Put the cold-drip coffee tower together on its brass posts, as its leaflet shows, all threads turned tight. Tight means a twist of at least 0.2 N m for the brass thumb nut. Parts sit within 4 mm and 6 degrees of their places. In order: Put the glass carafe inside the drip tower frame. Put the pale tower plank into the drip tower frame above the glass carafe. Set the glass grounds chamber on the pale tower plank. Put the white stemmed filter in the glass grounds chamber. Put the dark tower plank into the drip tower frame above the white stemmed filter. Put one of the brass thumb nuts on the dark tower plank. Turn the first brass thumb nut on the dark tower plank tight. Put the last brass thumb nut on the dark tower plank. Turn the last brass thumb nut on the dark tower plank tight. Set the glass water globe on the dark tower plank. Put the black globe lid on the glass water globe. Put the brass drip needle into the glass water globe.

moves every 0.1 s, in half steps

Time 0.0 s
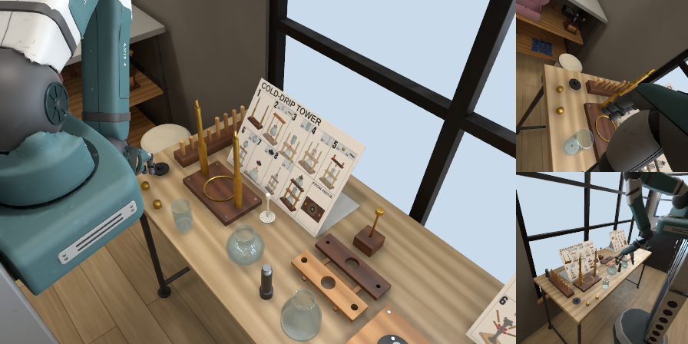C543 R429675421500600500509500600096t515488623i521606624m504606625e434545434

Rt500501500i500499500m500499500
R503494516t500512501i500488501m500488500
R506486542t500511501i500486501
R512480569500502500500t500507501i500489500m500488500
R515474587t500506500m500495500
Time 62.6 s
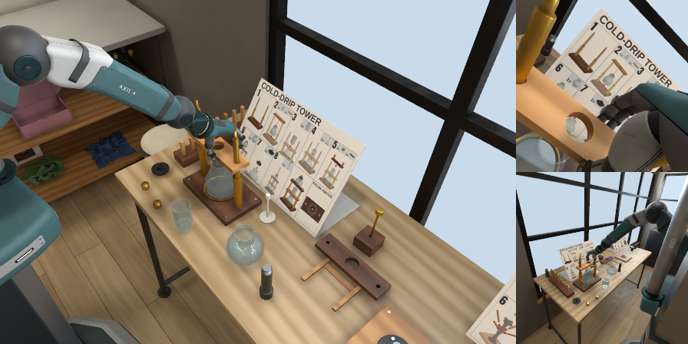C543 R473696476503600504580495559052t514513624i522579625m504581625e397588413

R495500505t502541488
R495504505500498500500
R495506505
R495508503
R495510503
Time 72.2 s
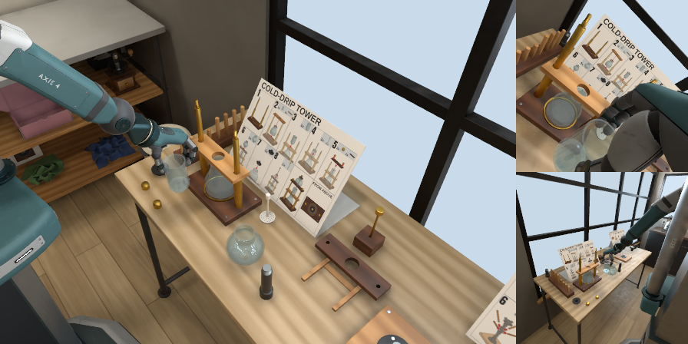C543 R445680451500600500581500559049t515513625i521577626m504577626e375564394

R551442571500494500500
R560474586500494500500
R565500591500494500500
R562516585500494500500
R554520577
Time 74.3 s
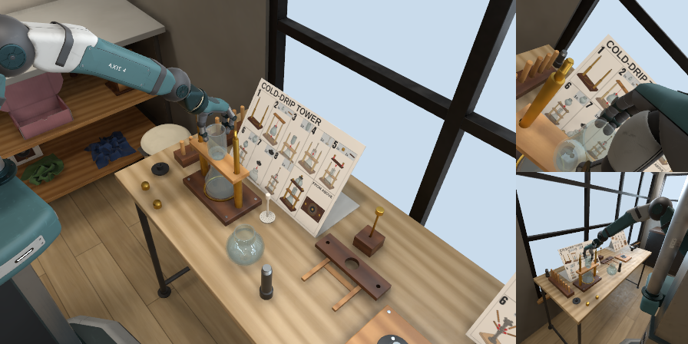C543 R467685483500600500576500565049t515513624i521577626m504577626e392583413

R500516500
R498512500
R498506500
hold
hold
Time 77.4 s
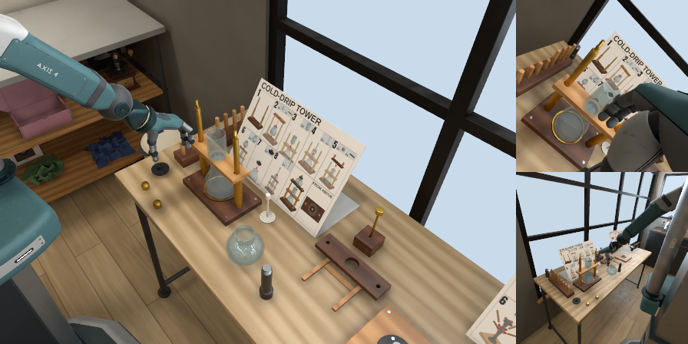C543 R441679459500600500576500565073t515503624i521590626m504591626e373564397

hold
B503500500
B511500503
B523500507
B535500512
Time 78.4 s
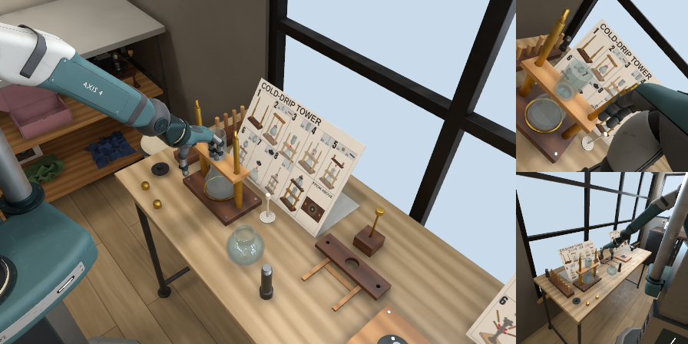C543 R460679447500600500571500570073t515503624i521590626m504591626e398565380

B570502524
B567501521
B561501519
B554501518
R498500500 B545501516
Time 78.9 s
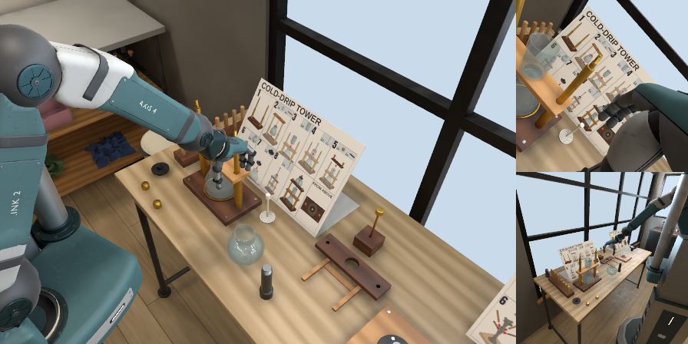C543 R482679436500600500565500576073t515503624i521590626m504591626e424564365

B534500511
B522500507
hold
hold
hold
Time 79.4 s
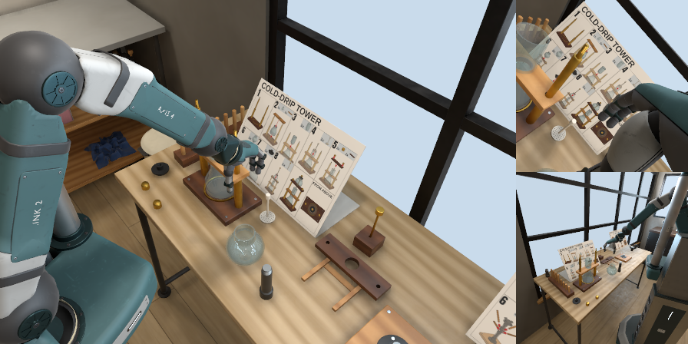C543 R487679434500600500564500577073t515503624i521590626m504591626e432565361

R509512513 B501500500
R520528527
R527542544500498500500
R531552553
R539560562
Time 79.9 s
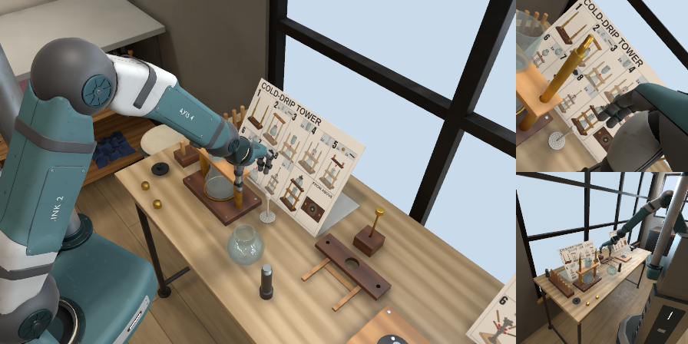C543 R493688443500600500563500578073t515503624i521590626m504591626e438571369

R544564565500498500500
R542564565
R536556558502498498500
R530546547
R524534536
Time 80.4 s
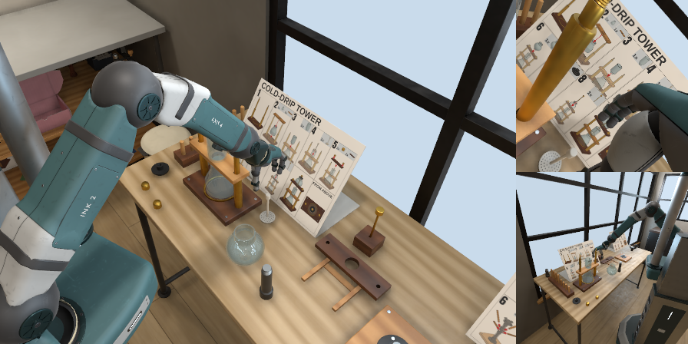C543 R502702456500600499562501579073t515503624i521590626m504591626e449587383

R514520520
R505506507
hold
hold
R497516495500500500500t500507500i500495500m500494500
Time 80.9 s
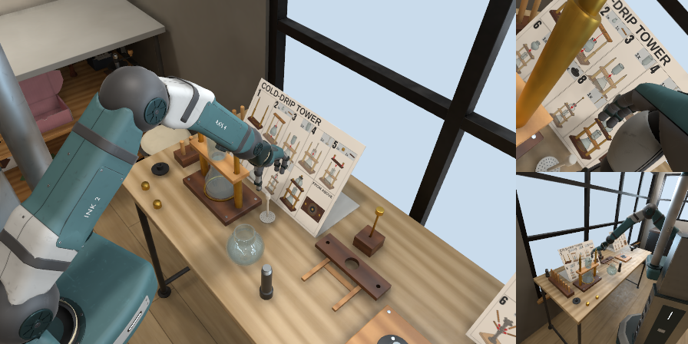C543 R504704459500600500562500579073t515503624i521590626m504591626e450590385

R494532491t500513500i500489500m500488500
R494552491t500512500m500488500
R497560495t500511500i500489500m500488500
R499556496t500510500i500488500m500488500
R500544498t500509500i500492500m500494500
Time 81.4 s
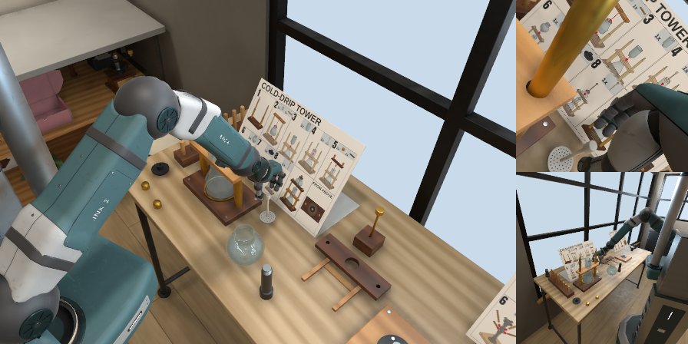C543 R503716457500600500562500579041t515519624i521575626m504574626e453596388

R500524500t500502500i500493500m500495500
Rt500503500
Rt500501499i500497499m500498499
Rt500507499i500494499m500496499
Rt500504500i500494500m500494500
Ri500496500m500496500
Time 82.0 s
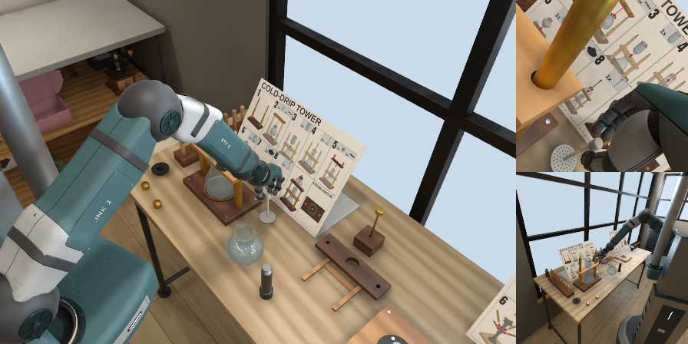C543 R503720457500600500562500579023t516527624i521564625m504566625e454598389

Rt500502500i500496500m500495500
Rt500503500i500495500m500495500
Rt500504500m500495500
Ri500495500m500495500
Rt499504500i500495500m500495500
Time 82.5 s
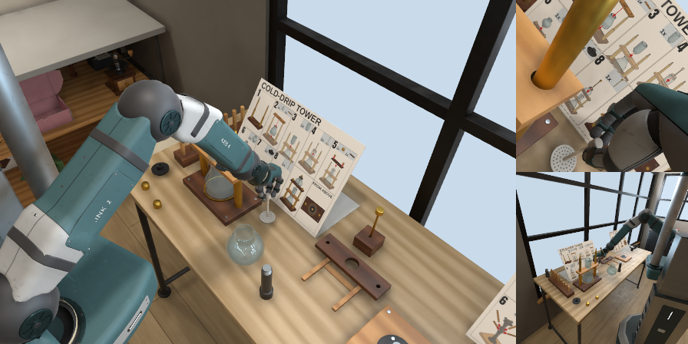C543 R503720457500600500562500579013t516530624i521558625m504559625e454598389

Rt499504500i500495500m500495500
Rt500504500i500494500m500495500
Rt500502499i500498499m500499499
Rt501506498i500497498m500499499
Rt501508497i500496497m501499498
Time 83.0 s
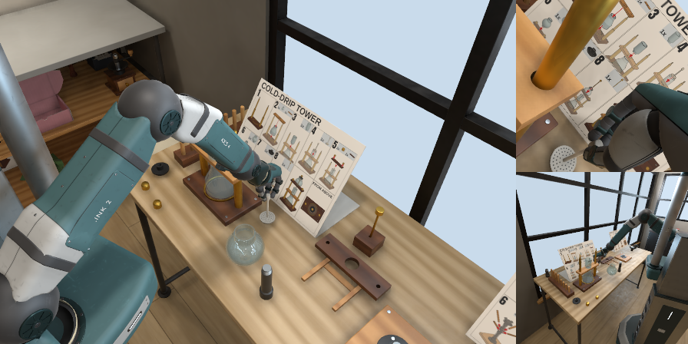C543 R503719457500600500562500579007t515533624i521554625m504555625e454598389

R500496498t501507498i500497498
R500480498t500505499i499497499m500497499
R500458500
R500436500
R500418500
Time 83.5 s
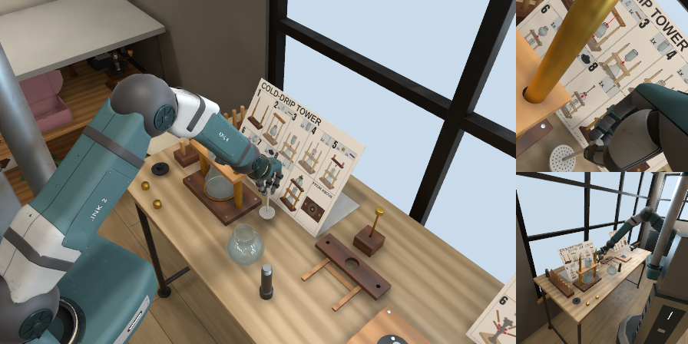C543 R503712457500600500562500579006t515533624i521554625m504555625e452593387

R500404500
R500394500
R500388500
R500388500
R500388500
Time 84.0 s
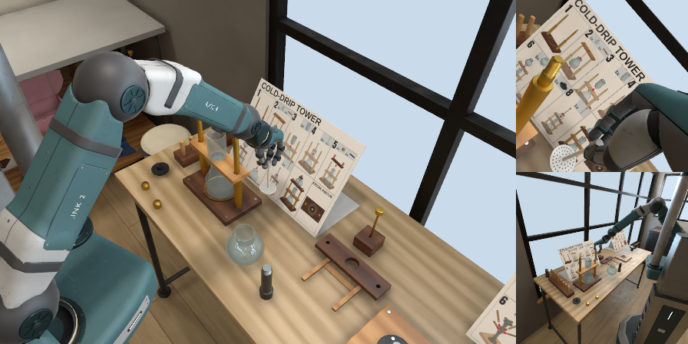C543 R503685457500600500562500579006t515533624i521554625m504555625e444579377

R500388500t500506499i500496499
R500388500t500505499
R500388500
R495388503i500497499
R489390508500498500500
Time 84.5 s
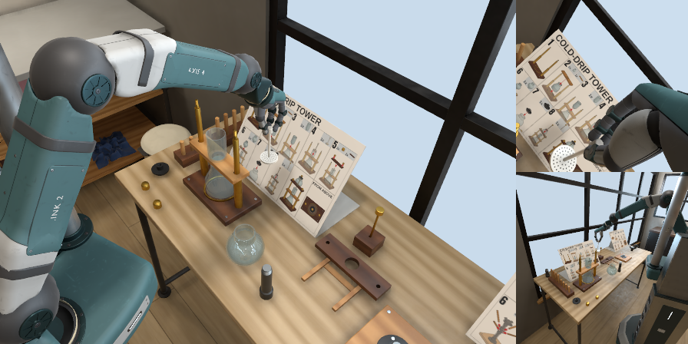C543 R503657458500600500562500579006t515533624i521554625m504555625e437570368

R475394519500494500500
R462402532500492500500
R446418546498488500500
R433434554498484500500
R420450561500482500500
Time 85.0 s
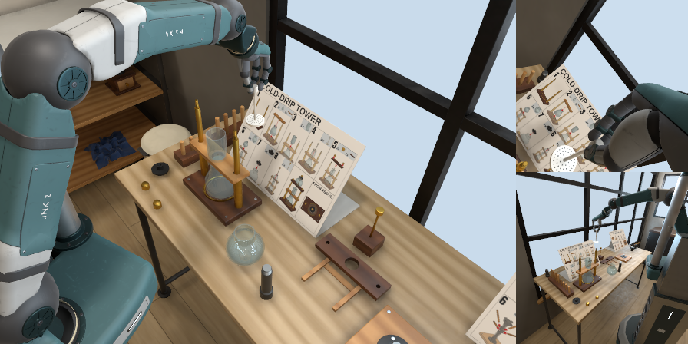C543 R492634466500600500555500584006t515533624i521554625m504555625e431567367

R415468562500482500500
R412492559500482500500
R417518553500484500500
R433550542500488502500
R453576528500492500500
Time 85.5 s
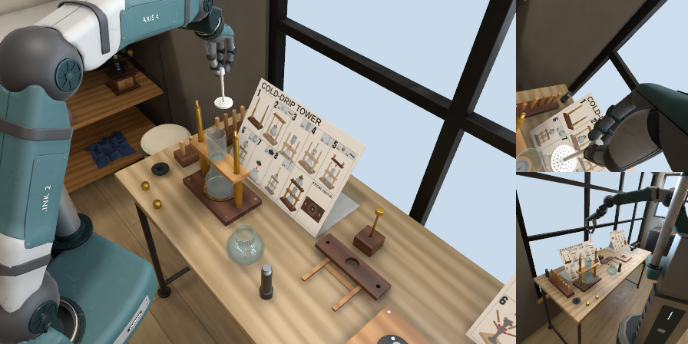C543 R474632479500600500543500591006t515533624i521554625m504555625e427569373

R473586516
R487580507502498500500
R494564501
R498546500
R500526500
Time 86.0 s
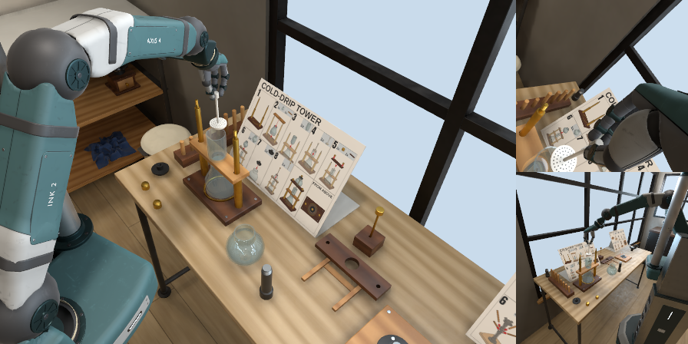C543 R469652482500600500540500592006t515533624i521554625m504555625e428572377

R500514498
hold
hold
hold
R496508501
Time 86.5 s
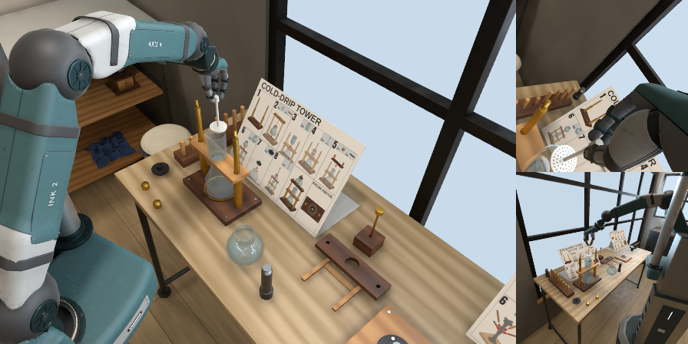C543 R469654482500600500540500592006t515533624i521554625m504555625e428572377

R494516501500498500500
R492516502
R492510502
R492508502
R492508502500498500500
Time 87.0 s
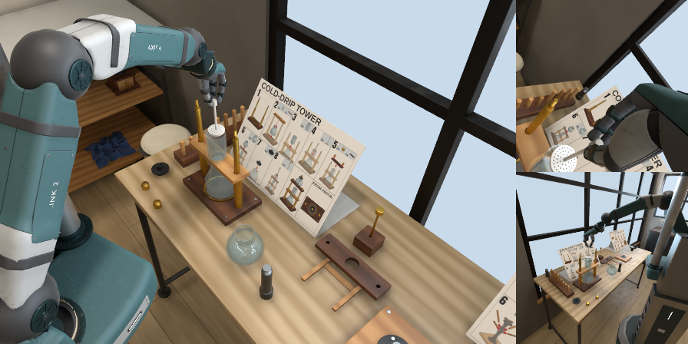C543 R467657482500600500539500592006t515533624i521554625m504555625e428573378

R494512501
R498516500
R500518498
R500520500
R500524500
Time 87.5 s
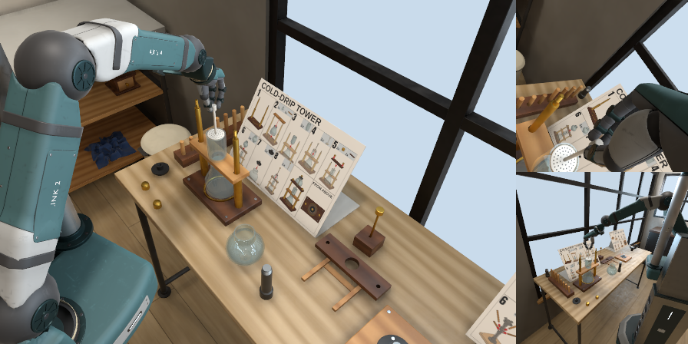C543 R467662483500600500538500592006t515533624i521554625m504555625e428574380

R500528500
R500534498
R500540498
R500550500
R500556500
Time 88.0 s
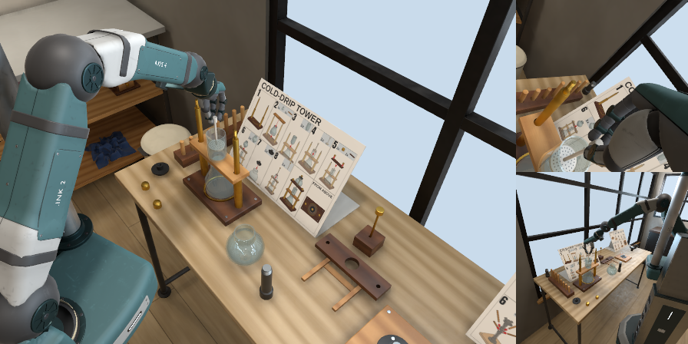C543 R467672483500600500538500592006t515533624i521554625m504555625e429577383

R500550500
R500536498
R500520498
R500508500
hold
Rt500507498
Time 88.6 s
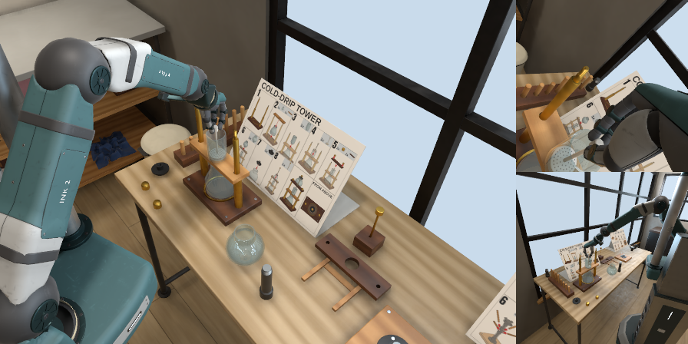C543 R467679483500600500538500592006t515534624i521553625m504555625e430579386

Ri499496499m501497499
R500502498t500508498
Rt500506499i500497499
R500500500t500502499i500499499m500499499
R500498500t500499500i500501500m499501500
Rt500497500i500503500m499503500
Rt500495500i500505500m500505500
Rt500489500i500516500m500512500
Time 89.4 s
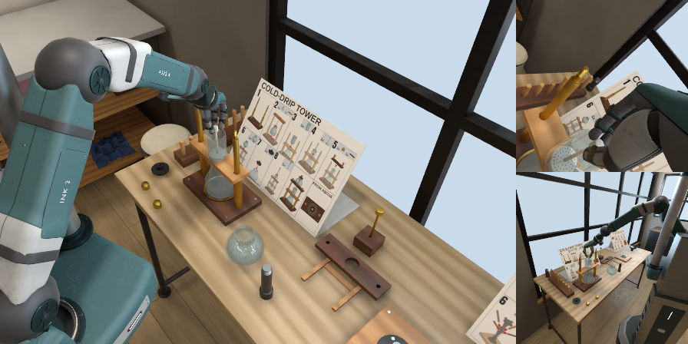C543 R467679483500600500538500592010t515532624i521555625m503558626e430579386

Rt500493500i500513500
Rt500497500i500508500m500507500
hold
R500496498t500497500i500504500m501505500
R500480498t500485500i500516500m501516500
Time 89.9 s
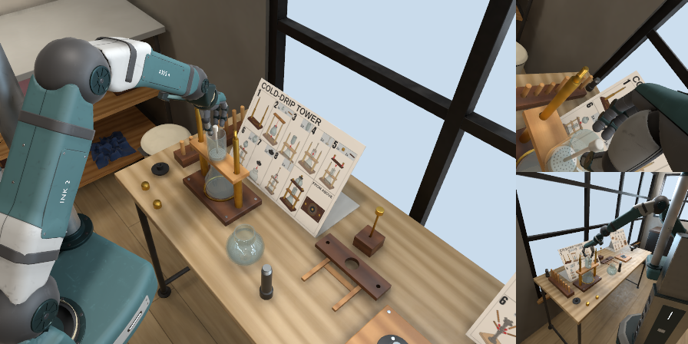C543 R467679483500600500538500592029t515525624i521569625m504569625e430579385

R500462500t500480500i500521500m500520500
R505438497500502500500
R513422493
R535414481500506500500
R557422468500512500500m500501500
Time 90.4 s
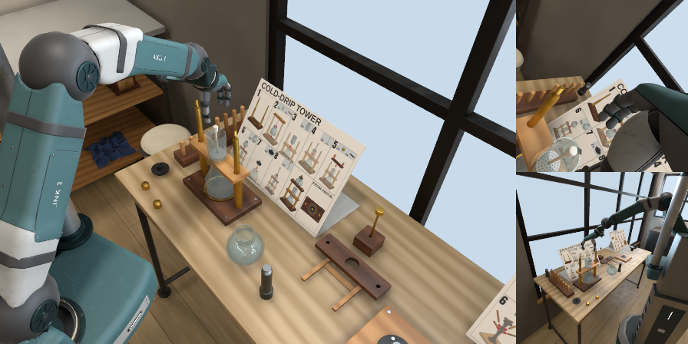C543 R470663481500600500540500592070t515505624i521590626m504589625e429574379

R581448455500516500500t500499500
R595478446498520500500
R600502437498520500500
R596516432500520500500
R590532431500520500500
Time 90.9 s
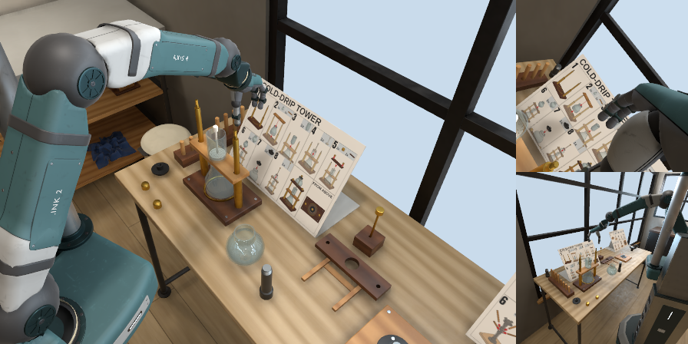C543 R492658467500600500555500584071t515504624i521590626m504590625e435571372

R585546434500518500500
R572572443500516500500
R558590454500512500500
R538604468500508500500
R523608481
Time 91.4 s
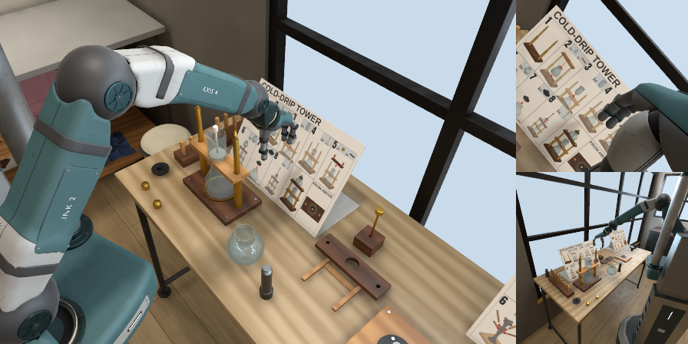C543 R508676455499600500565500576071t515504624i521590626m504590625e444576374

R510604490
R503592495
R500574498
R500554498
R500530500
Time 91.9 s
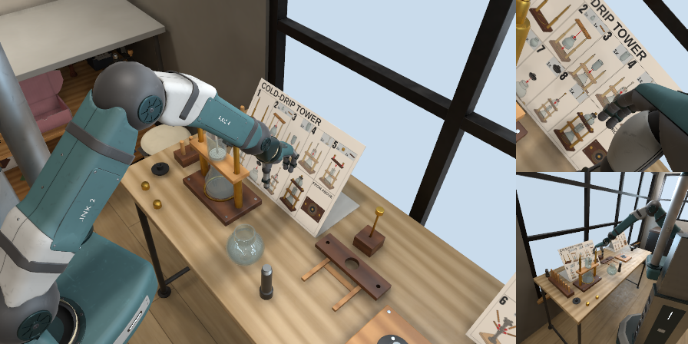C543 R509698454500600500565500576071t515504624i521590626m504590625e450586380

hold
R500500500500500500500
hold
hold
B508500495
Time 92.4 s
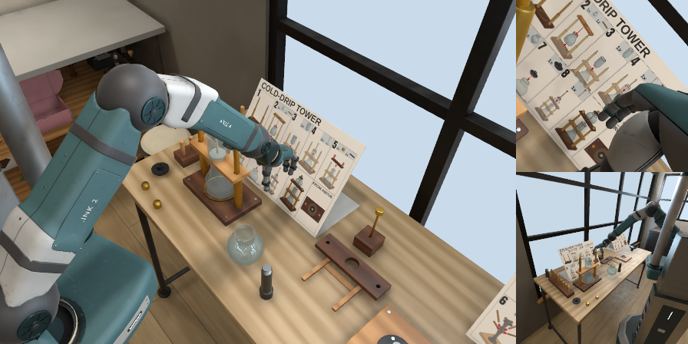C543 R509699453500600500566500576071t515504624i521590626m504590625e451587381

B522500487
B538499478
R507500495 B550499470
B558498466
R500500498 B561498464
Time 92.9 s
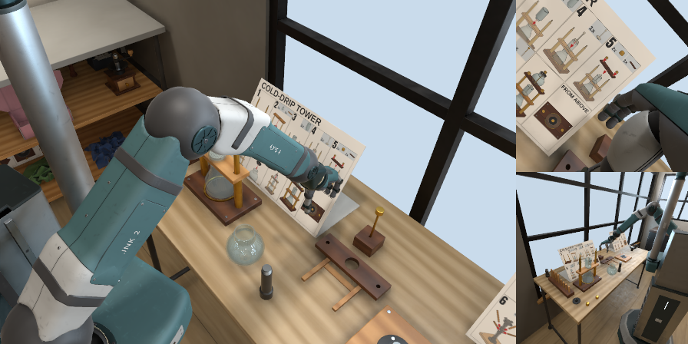C543 R539699430500600500572500569071t515504624i521590626m504590625e471587366

B558498466
B551499471
B539499477
R496498503 B525499485
R496498503
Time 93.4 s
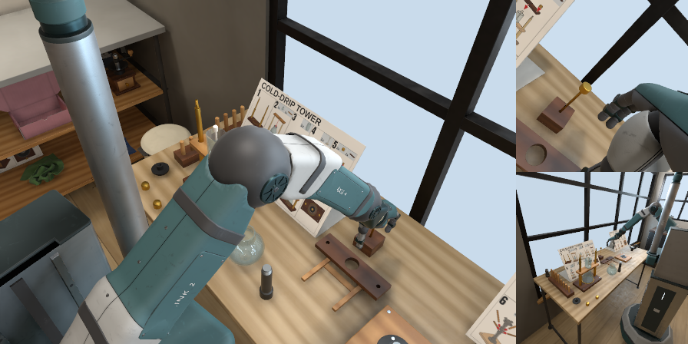C543 R564699406500600500578500563071t515504624i521590626m504590625e493587346

hold
hold
hold
hold
hold
